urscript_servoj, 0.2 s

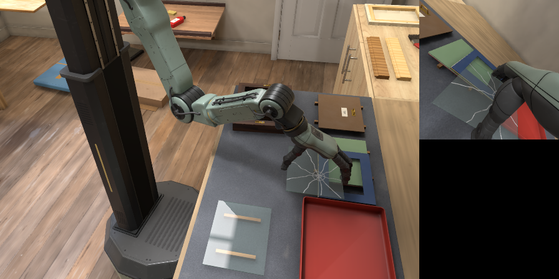R joints 17 20 101 14 -86 -27, 668 -117 67, 2 -8 -100, 98 20 1, 115, tips 18 -26 140, 28 136 143, 6 134 145, -16 135 141. Torso joints 714. Base. Camera 691 -870 831, -31 68 -67, 92 38 -4
servoj([0.2985, 0.3542, 1.7690, 0.2390, -1.5051, -0.4708])
rq_move(0)
set_thumb([0.018, -0.026, 0.140])
set_index([0.028, 0.136, 0.143])
set_middle([0.006, 0.134, 0.145])
set_ring([-0.016, 0.135, 0.141])
set_torso([0.714])
set_base([0.000, 0.000, 0.0000])

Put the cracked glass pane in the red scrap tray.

servoj([0.3554, 0.4373, 1.6300, 0.2591, -1.4472, -0.5265])
set_thumb([0.016, -0.002, 0.147])
set_index([0.027, 0.117, 0.149])
set_middle([0.005, 0.126, 0.147])
set_ring([-0.016, 0.129, 0.143])
set_base([0.000, 0.000, -0.0004])
